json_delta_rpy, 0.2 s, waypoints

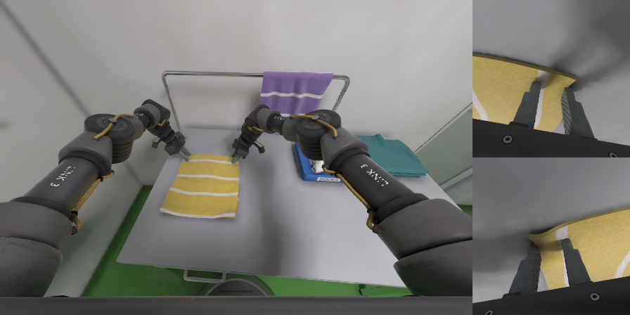R 668 10 818, 3 41 -91, -100 7 -1, 28. L 683 249 818, -2 -40 -91, 100 -6 0, 28. Base. Head 0 47. Camera 128 0 1404, 68 0 -73, 0 -100 0

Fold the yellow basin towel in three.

{"right": {"position": {"x": -3.2, "y": 0.0, "z": -3.6}, "rotation": {"roll": -0.3, "pitch": 0.0, "yaw": 0.0}, "grip": 0.24}, "left": {"position": {"x": -3.2, "y": 0.1, "z": -4.2}, "rotation": {"roll": 0.0, "pitch": 0.1, "yaw": 0.0}, "grip": 0.23}, "head": {"pan": -0.1, "tilt": 0.0}}
